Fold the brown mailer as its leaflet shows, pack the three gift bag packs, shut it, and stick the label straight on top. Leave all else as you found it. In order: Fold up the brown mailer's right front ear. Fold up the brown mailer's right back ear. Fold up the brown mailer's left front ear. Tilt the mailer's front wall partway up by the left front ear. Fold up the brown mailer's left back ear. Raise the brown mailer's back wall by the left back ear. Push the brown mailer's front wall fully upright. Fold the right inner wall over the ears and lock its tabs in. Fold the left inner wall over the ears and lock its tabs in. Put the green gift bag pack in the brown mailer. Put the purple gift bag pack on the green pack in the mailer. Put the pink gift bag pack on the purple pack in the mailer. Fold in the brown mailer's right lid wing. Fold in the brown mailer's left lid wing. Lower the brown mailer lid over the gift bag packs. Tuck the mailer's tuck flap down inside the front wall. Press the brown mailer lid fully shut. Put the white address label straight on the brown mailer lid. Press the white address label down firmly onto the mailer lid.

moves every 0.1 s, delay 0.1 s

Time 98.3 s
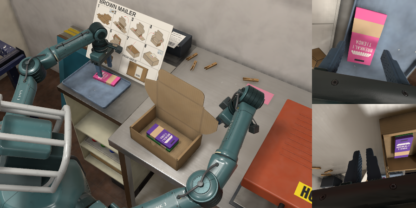C550 R557724422474590535433510426010e533699342 L442751513500600500452500412065e381709470

hold
L500514500
L499527500
L499529501
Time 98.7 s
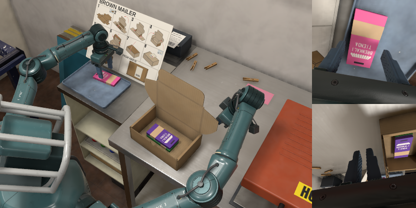C550 R557724422474590535433510426010e533699342 L442755513500600500452500412065e381710470

L499522501
L500512500
L500510500499500501489
hold
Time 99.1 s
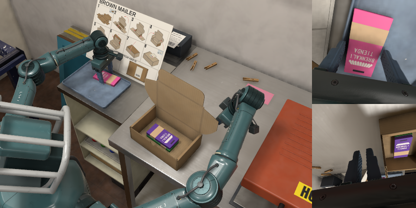C550 R557724422475590535433510426010e533699342 L442760514501600502452502412064e379714471

hold
hold
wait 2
L499503499
L499498499
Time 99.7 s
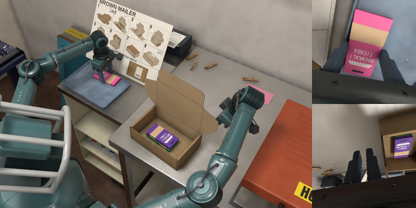C550 R557724422474590535433510426010e534699342 L442760514501600502452502412057e379714471

L497498495498499501500
L495499491
L496502493
L499506498
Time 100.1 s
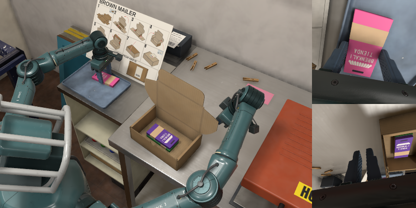C550 R557724422474590535433510426010e533699342 L441760511500600501453501412057e378713471

L500509500e499500500
L500511500
L500510500
hold
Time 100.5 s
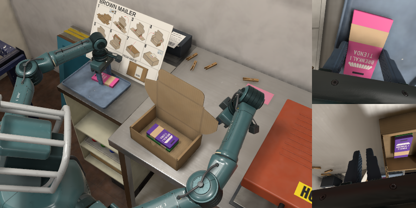C550 R557724422475590535433510426010e534699342 L441761511500600501452501412057e377713471

hold
hold
L500484501
L500463500
L502450494
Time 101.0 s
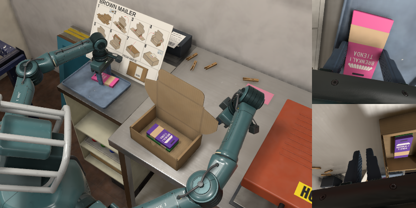C550 R557724422474590535433510426010e534699342 L441760511500600500453500412057e377713471

L505451486500501500500e506477493
L509465474500502500500
L514478461500502500500
L517490454500502500500
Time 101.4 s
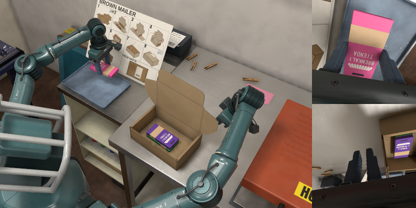C550 R557724422474590535433510426010e533699342 L443741505500600500451500413057e379704469

L518497452499503500500
L517501452499503500500e502495498
L518501451499503500500e505493497
L518499451e510493497
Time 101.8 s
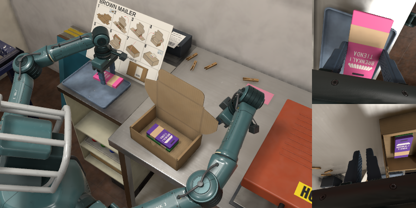C550 R557724422474590535433510426010e533699343 L450738485500600500448501415057e379702468

L519500453500502500500e514494497
L523500454500503500500e520494496
L527500456499503500500e526493494
L531500460499503500500e532493491
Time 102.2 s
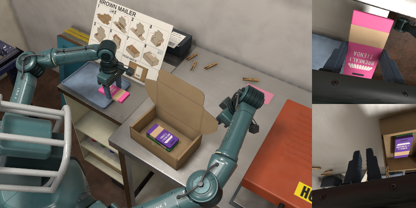C550 R557724422474590535434510426010e533699342 L459738465500600501445501416057e385699467

L535500464500503500500e536494488
L539500467500503500500e540495485
L541500468500503500500e542496482
L541500470e541498479
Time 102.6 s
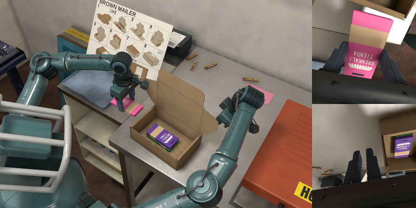C550 R557724422474590535433510426010e533699342 L474738448500600501441500419057e401696462

L541500470500502499500e541498476
L542500470500503499500e541500473
L541500471500503500500e541502469
L539505473500503500500e538505468
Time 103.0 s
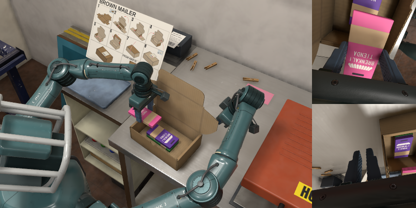C550 R557724422475590535433510426010e533699342 L492738435500600500438500421057e419696451

L535513477e532509472
L523530489500501499500e519516488
L511542500e508520503
L504536504
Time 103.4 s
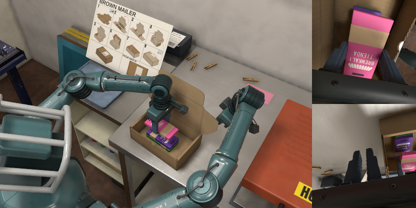C550 R557724422474590535433510426010e534699342 L506744426499600500436500423057e433700440

L501522502500500499527
L500509500
L499503501
hold
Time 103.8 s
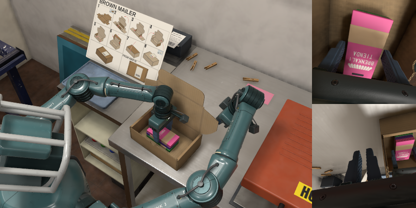C550 R557724422474590535433510426010e534699342 L507755426500600500436500423071e433705443

L500500500
hold
hold
hold
L489512509
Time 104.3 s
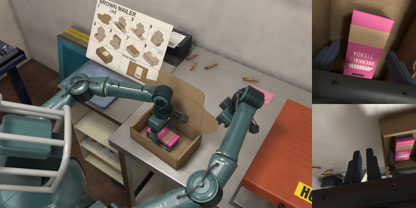C550 R557724422474590535433510426010e534699342 L507755427500600500436500423084e433705443

L479523517
L484523514
R499500499499500500517 L494517505
R495500494498499502500 L500513499e502503500
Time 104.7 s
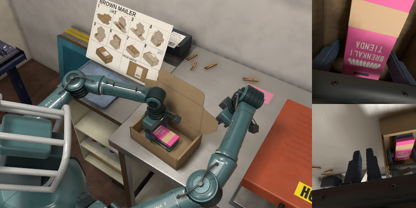C550 R557724422474590535433510426010e534699342 L501763432501600500436500423084e427708450

R490500490496498503534 L500516499
R488501488495498504500 L500517499
R487502490495498505528 L500517499501500501500
R480501496499498506500
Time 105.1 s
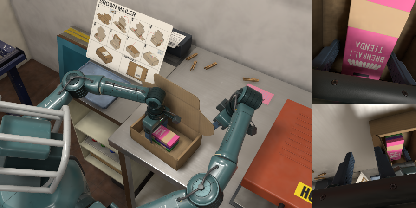C550 R552724418470591529435503424042e534699341 L501763432501600499436500423083e427708450

R472501503503499507513e503500484
R470500510507500509500e504503485
R472500515509500512496
R478500517511500515500
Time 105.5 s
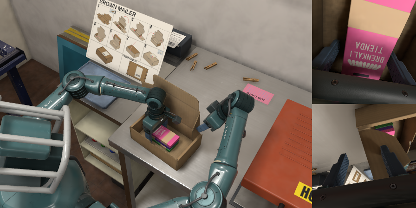C550 R541724419460585534436501423060e536700335 L501763432500600500436500423083e428708450

R482501519512500515467
R486502522511500514500
R489501523510500512500
R494501517506500507500
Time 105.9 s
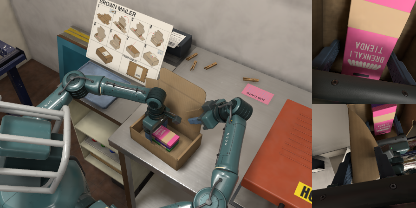C550 R534724427444569546436500423033e538707334 L501763432500600500436500423083e428708450

hold
hold
R501501501500501500490
hold
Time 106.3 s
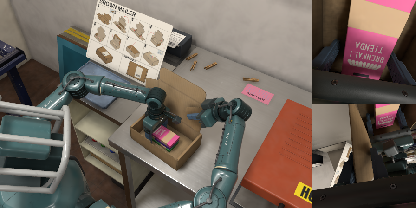C550 R532724429441565549436500423024e538709336 L501763432500600500436500423083e428708450

R501501501500500500500
R502501501500500500497
hold
hold
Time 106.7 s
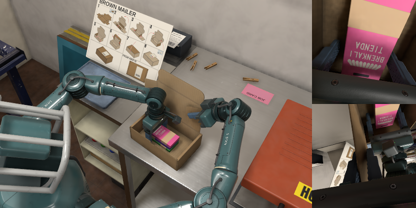C550 R532724429441565549436500423012e538709335 L501763432500600500436500423083e428708450

R502501501500500501494
R502501500500500501494
R501501500500500500495
R501501500500501500495
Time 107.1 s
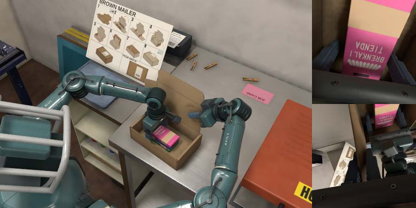C550 R532724429441564548437500423009e538709336 L501763432500600500436500423083e428708450

hold
R502501501
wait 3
R502504501 L500494499
R502507501 L500470499500500500460
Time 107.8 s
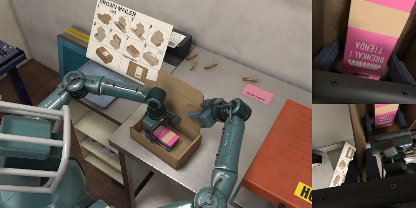C550 R532724429441564548437500422009e538709335 L501763432500600500436500423083e428708450

L501449500500500499460e498475491
L499444501500500499460e497471489
L492452508498500497460
L482461517495500494460
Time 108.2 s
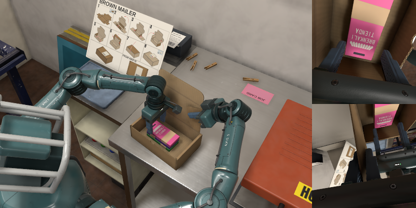C550 R532724429441564550436501423009e538709335 L500746432500600500436500423061e427700447

L472474528492500491460
L466485534490500489460
L464491537489500488466e442512536
L466491537490500488500e445513528
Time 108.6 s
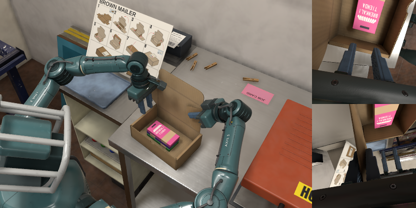C550 R532724429441563550436501423009e539709335 L489733442513599489436500423025e410698458

L477490541491500489500e460515519
L491490546492500491500e480513510
L509491548494500493500e506507501
L524492544496500495500e528501492
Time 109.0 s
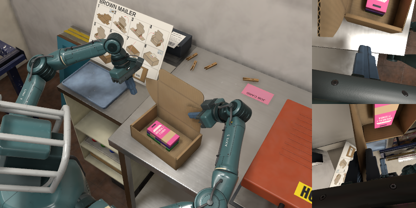C550 R532724429441563550436501423009e539709335 L479728460529593476436500423000e392704467

L535494527497500497500
L539496509498500498500
L529498488
L515500475500500499500
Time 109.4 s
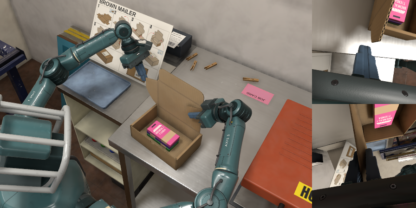C550 R532724429441563550436501423009e539709335 L491725472535589470436499423000e408704462

L501501471499500498500
L493501472498499497500
L494501471496500495500e477503511
L499500469495501494500e483504508
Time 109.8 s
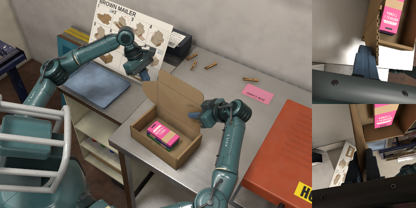C550 R532724429440563549437501423009e539710335 L493725461537588469436500423000e404705464

L503500468495501495500
R501507501499502499500 L503501471496500497500
R499508498504502495500 L499504478
R496509494509502491500 L496507487
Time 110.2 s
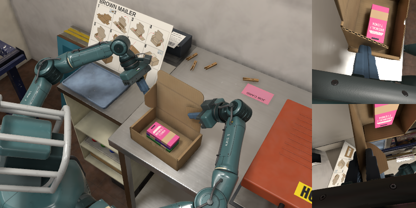C550 R532724429440563549437501422009e539710335 L493725449544583464436501423000e399707466

R493510492511501488500 L495509491
R492511491512500488500 L494511492
R492512490512500488500 L494512493
R492513490513500488500e500508468 L495513493
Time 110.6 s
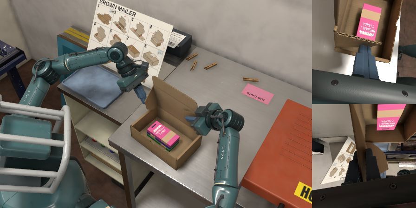C550 R529724426450562561438524426009e540712322 L490729444544582464436500423000e395709468

R493514491513500488500e499509470 L496513494499500500500
R493515491512500488500e498511472 L496514494
R493515491512500488500e497512474 L496515495
R493516491511499489500e496511475 L497514495
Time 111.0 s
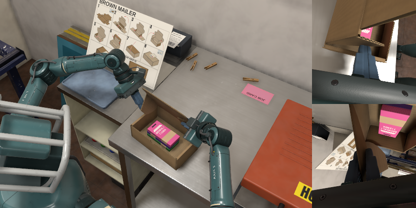C550 R526727422462555575444551434009e540716309 L488734441544582463436500423000e392711469

R494515492510499490500 L499511497
R495514493508500492500 L500507498
R497511496504500496500
R498508498 L501502500
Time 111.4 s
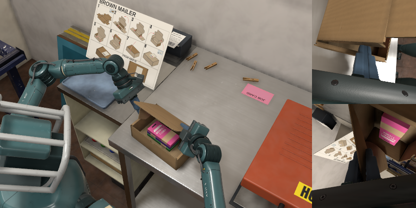C550 R524730419470545584454570446009e538720299 L487739439544582463436500423000e390713470

hold
hold
L491483511504501498500
L482466519507501497500e482483499
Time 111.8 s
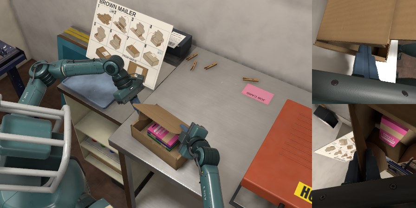C550 R523731419471544585455572447009e538721298 L487739439544582463436500423000e390713470

L485454513507500496500e487476496
L494450502507499496500e497473493
L499446496508498496500e503470490
L503450491507497497500e507471488
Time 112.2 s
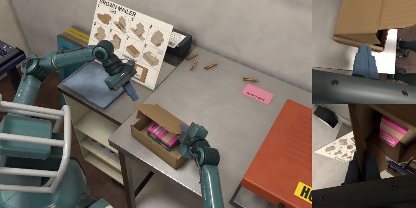C550 R523731419471544585455572447009e538721298 L481721444549583472436512424000e385704468

L516465481506497497500e517475486
L530482470506498497500e527480484
L538495465505499497500e533484483
L540500464505498497500e534486481
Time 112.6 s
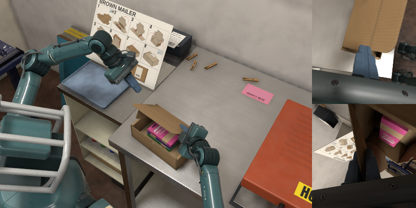C550 R523731419471544585455572447009e538721298 L487705436553583482440522423000e393693462

L539502463504498497500e535486478
L538503462504499497500
L530508463504499498500
L520514464503499498500
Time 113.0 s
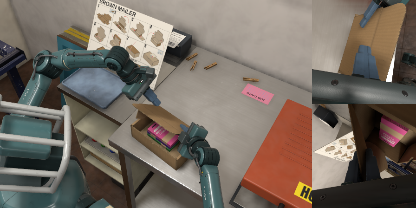C550 R523731419471544585455572447009e538721298 L504705420557581489443530424000e408687453

L504520471503499497500
L490526478503499497500e493497502
R499507499498500501500 L487530486503498497500
R499506499499500500500 L490535490503499498500
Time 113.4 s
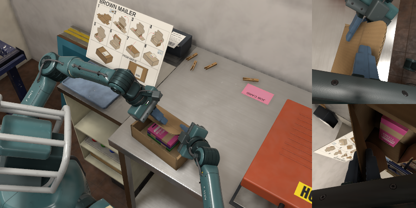C550 R523731418471544585456572447009e538721298 L507713407560580494445536424000e412686450

R500505500501500500500 L496538496503499498500
R500505499502500501500 L501537502503499498500
R499505499503500500500 L504534506503499499500
R498505498503501499500 L507531509502499499500e504508503
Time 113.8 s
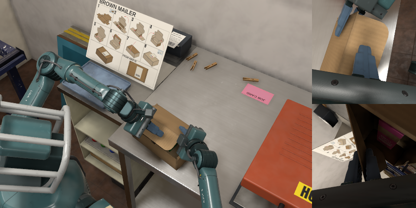C550 R523733418473543586459576449009e537722297 L505726405565576499449543425000e410688452

R498505498503500499500 L509527512
R497505498504500499500 L509523512
R497507497505500498500 L507519509501499502500
R496509495507499496500 L502515504
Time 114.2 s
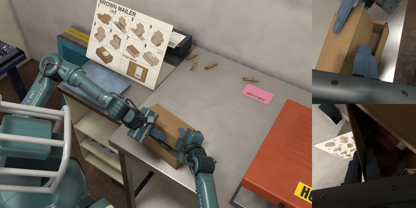C550 R522734417476538589464582456009e536723294 L508736408566575501450545426000e411691454

R495512494508499494500 L499511500
R494513494508499493500 L497509498
R495511495504499496500 L498505499
L499498500
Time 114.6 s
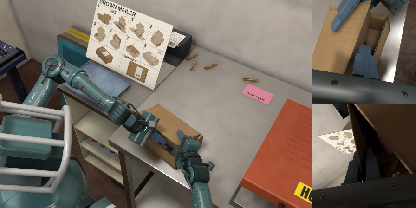C550 R521737416480526594473591469009e535726289 L507741407565576501450545426000e413693454

R497507498498499501500 L497482498
L495466496
L499459505502499500500e492483494
L505464519504498502500e495486494
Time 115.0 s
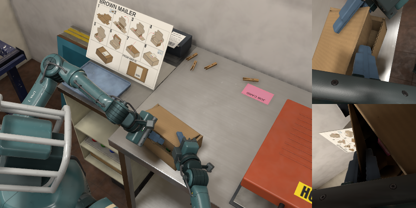C550 R521737416480525595475592471009e534727288 L505735405565576501449544426000e412690453

L507479534508496505500e498491495
L502500536510496508500e502495495
L499511527509497507500
L498514514506498504500
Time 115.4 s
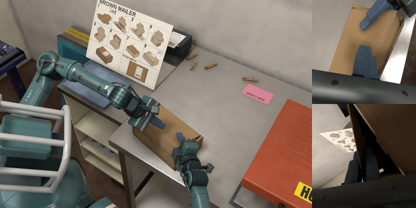C550 R521737415481524595475593471009e534727288 L506727416558580512449548428000e411686451

L498510505503499502500
L499504502
hold
hold
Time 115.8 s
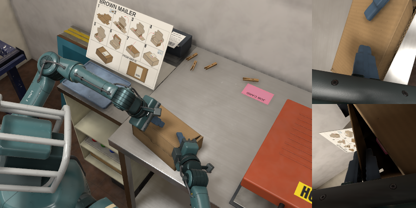C550 R521737415481524595475593471009e534727288 L506731420555582517448549430000e411686451

R497505499497499502520
hold
R497504499
R499499497
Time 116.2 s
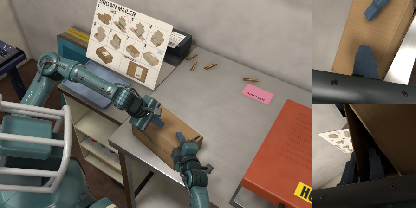C550 R521739415480526594474592469023e534727288 L506731420555582517448549430000e411686451

R503495487498505499500
R508493475497510497500
R510492469497512496500
R511492470497512497505 L499503499
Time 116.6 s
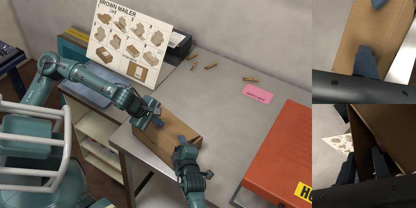C550 R523736408490529595474591469029e531726282 L506731420555582517448549430000e411686451

R510491473497512502500 L497513497500504500500
R509491478499511509500 L495525495500507501500
R508492485500509514500 L495528496500506501500
R507492489501508517500 L497525497
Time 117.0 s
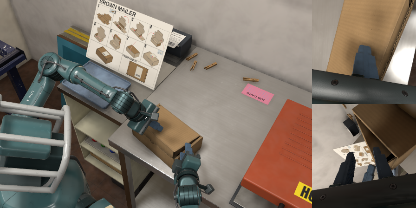C550 R527733397504532595462588472034e523728271 L504737419556582514444549434000e411689453

R506492491502507518500 L498521498500500500500e501504502
R506492492503507518500 L499517499
R506493492503507518500 L499510499
R506493492502507518500e494505496
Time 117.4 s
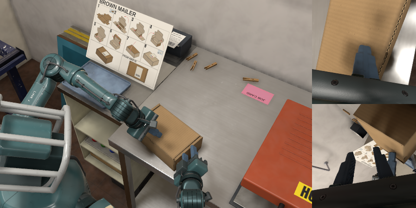C550 R529729393506530595437575480034e520729268 L504744418557581513444550434000e411691454

R506492492502506517500
R506492492503507517500
R505492492503507518500
R505492492502506518500
